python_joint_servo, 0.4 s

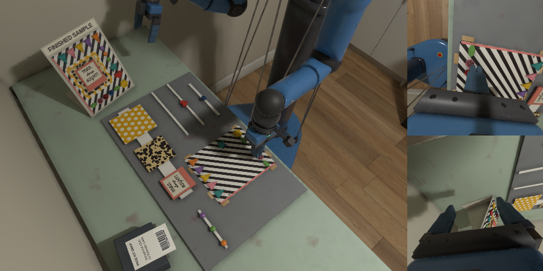R joints 25 -9 135 10 -106 -21, 397 -326 953, 37 0 -93, 0 100 0, 94. L joints 10 -15 123 -4 -101 -101, 352 278 846, 9 9 -99, 100 0 9, 2. Torso joints 703. Base. Camera 768 560 1692, -32 -43 -84, -81 59 0
right.servo_j([0.442, -0.157, 2.358, 0.167, -1.849, -0.369])
right.gripper.move(0.094)
left.servo_j([0.170, -0.265, 2.141, -0.073, -1.770, -1.758])
left.gripper.move(0.002)
torso.move(0.703)
base.move(0.000, 0.000, 0.000)

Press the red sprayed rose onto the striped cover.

left.servo_j([0.170, -0.268, 2.123, -0.073, -1.749, -1.756])
left.gripper.move(0.006)
